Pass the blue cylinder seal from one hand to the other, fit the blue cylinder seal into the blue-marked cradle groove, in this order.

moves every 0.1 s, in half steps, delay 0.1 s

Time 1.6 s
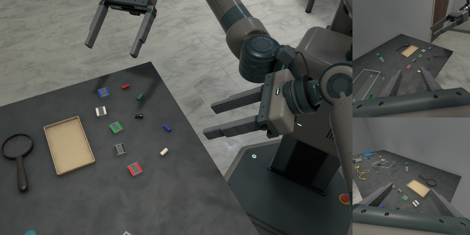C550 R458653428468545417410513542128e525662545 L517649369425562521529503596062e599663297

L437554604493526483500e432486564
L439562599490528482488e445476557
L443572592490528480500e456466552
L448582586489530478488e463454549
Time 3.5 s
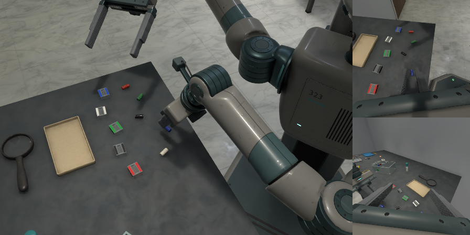C550 R458653428468545417410513542128e525662545 L494694404464586535570500572026e575660322

hold
hold
L503500501
L499514504
L496528508
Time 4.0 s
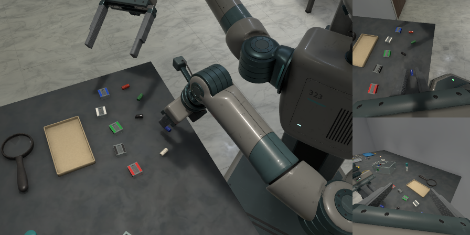C550 R458653428468545417410513542128e525662545 L495694404464586535570500572026e575660322

L494536508
L495536506
L499528503497502499500
L501522502
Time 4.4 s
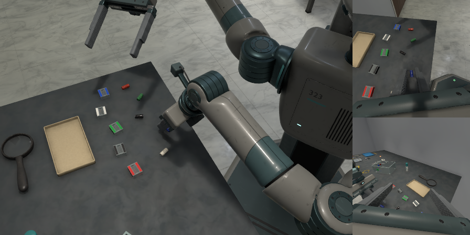C550 R458653428468545417410513542128e525662545 L493700405464586535570500572026e574663322

L503512501500500500500
hold
hold
L502498499500500500497
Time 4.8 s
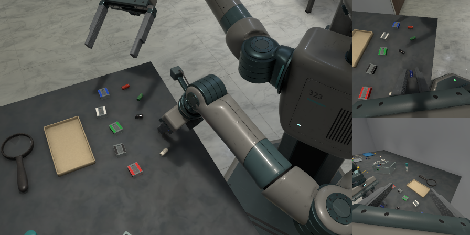C550 R458653428468545417410513542128e525662545 L493702406465587535570500571026e574665322

hold
L503498501500500500497
hold
L503498501498500501497
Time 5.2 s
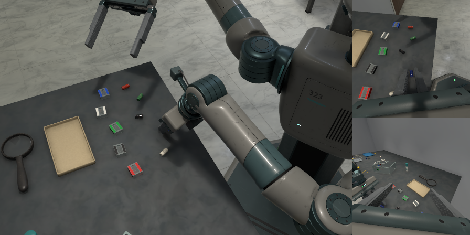C550 R458653428468545417410513542128e525662545 L493702406465587535570500571020e574665322

hold
L503498501500500500497
hold
L502496499500500500497
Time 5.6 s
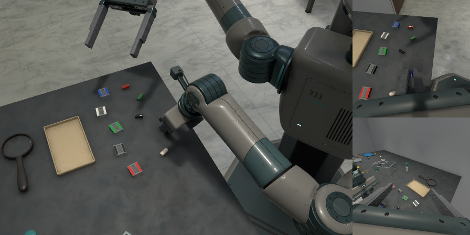C550 R458653428468545417410513542128e525662545 L493702406465587535570500571014e574664323

hold
L503498501500500500497
L503498501
hold
